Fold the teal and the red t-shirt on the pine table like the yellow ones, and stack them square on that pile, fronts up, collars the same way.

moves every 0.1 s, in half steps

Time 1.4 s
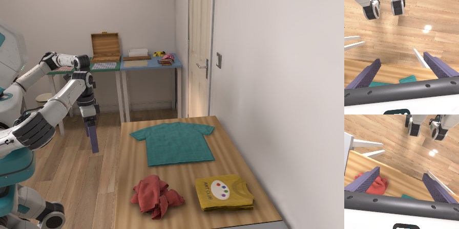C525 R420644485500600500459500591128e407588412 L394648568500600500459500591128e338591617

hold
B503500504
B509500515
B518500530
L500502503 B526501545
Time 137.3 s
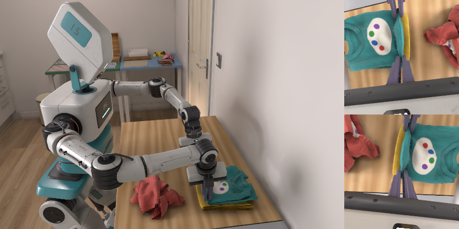C525 R532684449508596527599489510007e455620407 L529683481514595473402510484006e484614565

R496504499499498507500 L496504499499502507500
R499506499497498509500 L497506500497502509500
R497508500499496510500 L499506501499502510500
R497506500499496510500 L497506500499502510500
R499504499499498507500 L496504499499502507500
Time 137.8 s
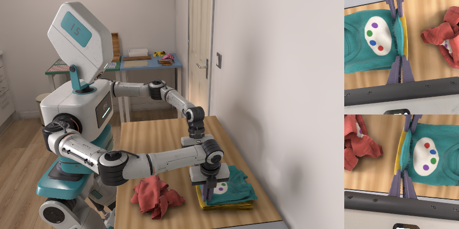C525 R532685449499597526599497512007e459620412 L528685481506596472401502486006e484616563

R499502499499500504509 L497502500500502503510
R496502499 L497500500500502503500
R493502499500500503519 L496498499500500503521
R493500499 L493498499500500503500
R496498499499500501518 L493498499500500503524
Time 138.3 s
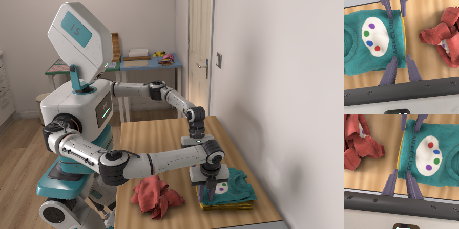C525 R530685448497597526599500512032e459620412 L527685480503596471401500487032e484617563

R496496499499500501500 L496498499
R494496500 L496496499
R494492500 L494492500
R494486500 L494486500500502500503
R496478499 L494478500
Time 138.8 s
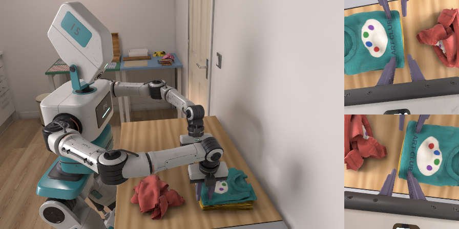C525 R529682448497597525599500512032e459619411 L526682480503596471401499488034e484616563

R496470499500500500503 L494470497500500500500
R497462500 L494462497
R496456501 L493456499
R494452500 L494452500
R496452499 L494452500
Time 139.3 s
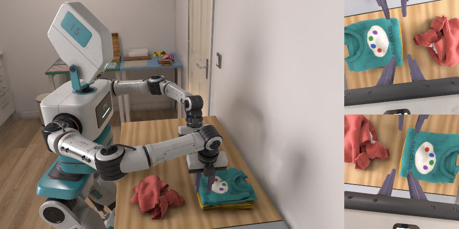C525 R528671448497597525599500512035e458615411 L524671480503596471401499487034e483610564

R497468500 L496470499
L499490499
L500500500
hold
R499500499 L500498503500500500503
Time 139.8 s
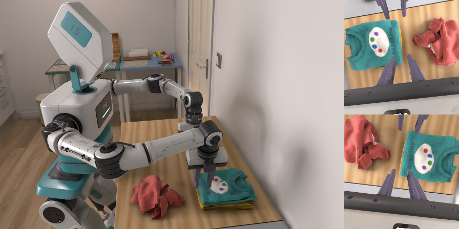C525 R527668448497597525599500512035e458613411 L524668480503596471401499487034e483608563

R491496494499506501500 L496490513500496500500
R483492489497516500500 L492482526503492500506
R476488488496520499500 L491474533504490501500
R474486486494522500503 L489474537504490501500
R473488485496524501500 L487472540504488501500
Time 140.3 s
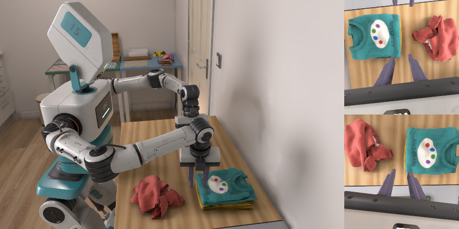C525 R522666445501598522600500496035e453612406 L522662488505597474402500479040e483604570

R471490483496526501500 L488472544504488501505
R467490482494528500500 L487470545504486501500
R466490484493530502503 L485470550504486501504
R464492485494530503500 L484472554504486501500
R463494486494532503500 L484474557506484503503
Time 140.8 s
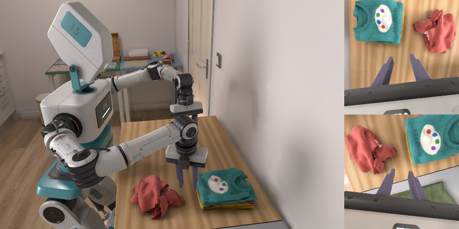C525 R513663441505599516595500469039e444610398 L518654501507597479406500466053e482598583

R462496488494534503500e467490479 L484476560506484503500
R460498489494534503500 L481478563506484503504
R459500491496534504503 L481478565506482503500
R457502489496536504500 L481480565506482503504
R457504489496536504500 L483480567504482504500e480482553
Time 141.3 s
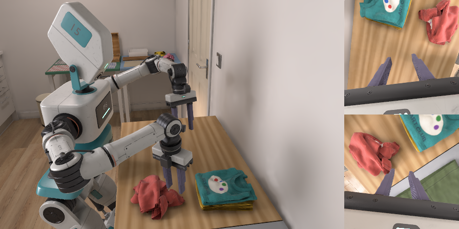C525 R502663438507599509580500439042e435609393 L513648519509598484413500451060e479593597

R459506491496536504500 L481480568504482504504e477482553
R460510492496536504500 L481480568504482504500
R459512494496534504500 L481482568506482503504
R459514494497534506500 L481484568506482503500
R460516492497534506500 L483486567503484503503
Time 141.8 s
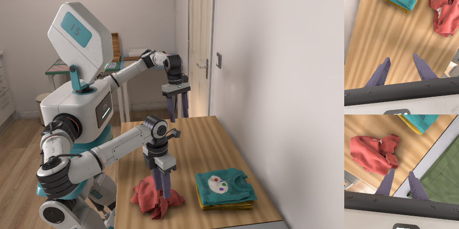C525 R491666436505600504555500417042e428611390 L508643538509599489422500437071e473590611

R462518491497532506500 L483488567503484503500
R462518494497532506503 L483490564503484503504
R465518494499530504500 L484490560503484503500
R469518495499528504500 L485492558504486504500
R470520496499526504500 L485494555504488504500
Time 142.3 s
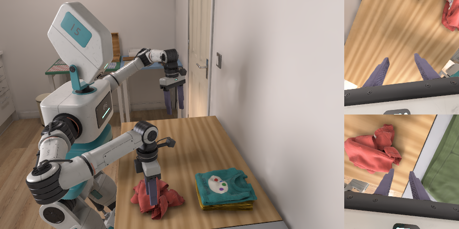C525 R481671434502600501529500404045e422613387 L504641554508599493432500427075e466590623

R470520496499526504500 L487496551503488503505e472500534
R473518496500524503500 L487498548501488501500
R477516498500520503500 L489498543501490501500
R486510497 L495500526501494501500
L499500507
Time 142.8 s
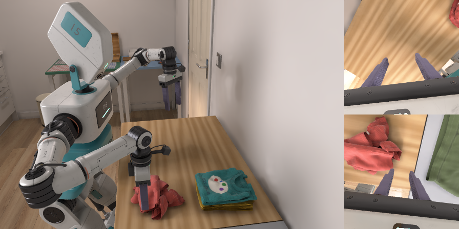C525 R475675434500600500513500401045e418615386 L502640565507600494438500421080e460591631

hold
hold
R496508521500502500500
R491518544
R490524554e533492512
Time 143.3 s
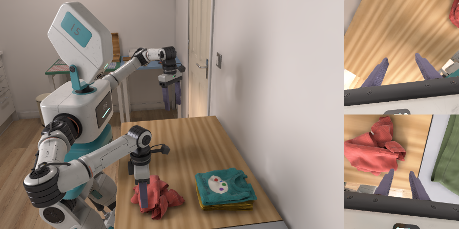C525 R474678440499600500513500401045e420615386 L502640564507600495438500421080e460591631

R491524552499500499497e533490512
R492524543
R493524530
R496522518
R496520513
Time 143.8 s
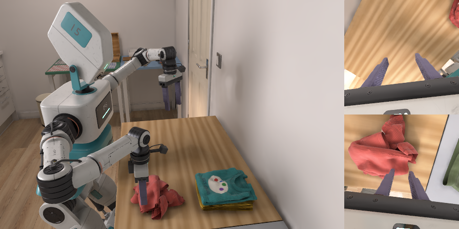C525 R472684448500600499513499401042e427614389 L502640564507600495438500421080e460591631

R497518509
R500514503
R500508500
hold
hold
hold
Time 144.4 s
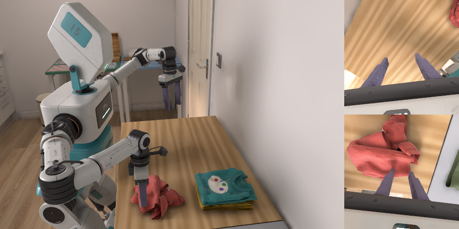C525 R472686449500600500513500401042e428615389 L502640564507600495438500421080e460591631

R500508500
R500518500
R500524500
R499526501
R500528503
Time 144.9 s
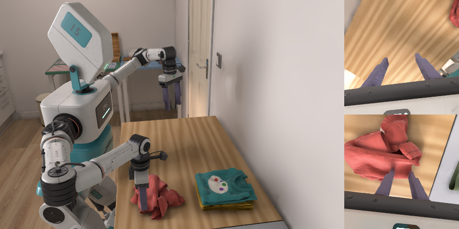C525 R472692449500600500512500401042e428617389 L502640564507600495438500421080e460591631

R501528501
R500524500
R500520500
hold
R499506499
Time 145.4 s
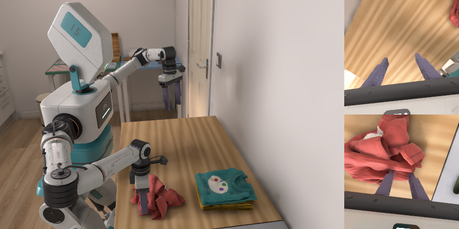C525 R472696450500600500513500401042e429618389 L502640564507600494438500421080e460591631

hold
hold
hold
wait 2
R500506497509500503500
R500508497518500504500
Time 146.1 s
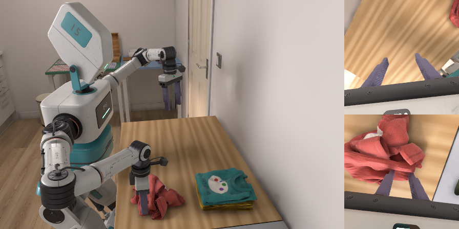C525 R472697450500600505513505401042e427619388 L502640565507600494438500421080e460591631

R500508497523502505500
R500508497521502504500
R500506497513500501500
hold
R500506497
hold
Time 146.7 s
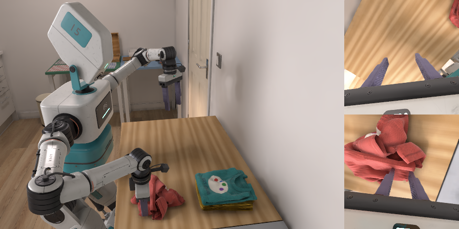C525 R472697449498598518512518402042e420621386 L502640565507600494438500421080e460591631

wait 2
R499504499
hold
R500504497
hold
R499504499499500501497
hold
R500502500499500501496
hold
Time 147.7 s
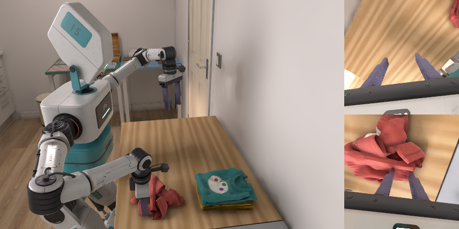C525 R472697449498599517512517402042e420620386 L502640564507600494438500421080e460591631

R500504500
hold
R499504499500500500496
R500502500
R499502501500500500496
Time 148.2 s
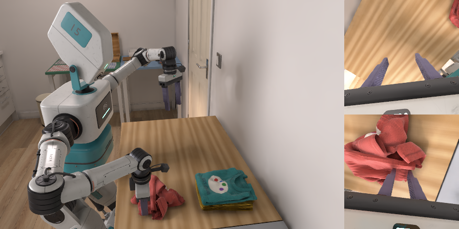C525 R472697449498599517512517402035e420620386 L502640564507600495438500421080e460591631

hold
R499504501501502501496
hold
R499502501500500500496
R500502503
